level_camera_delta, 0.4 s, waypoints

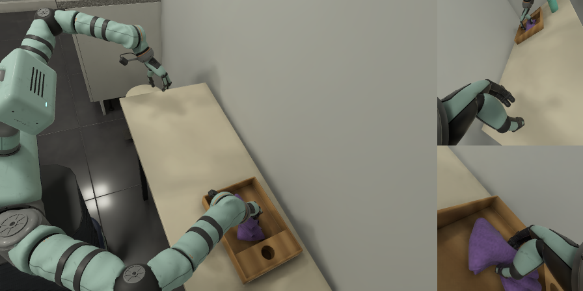R 204 847 393, 3 100 2, 89 -4 45, 36, tips 12 15 105, 18 62 106, 3 65 105. L -127 767 878, 1 100 0, -95 1 31, 32, tips 12 -17 104, 18 -61 105, 3 -62 105. Base. Camera 1690, 11 78 62, 99 -14 0

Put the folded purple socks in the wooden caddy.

R502502500500500500521t500490500i500514499m500509500 L501500501500500500501t500500500m500500500 B500500500
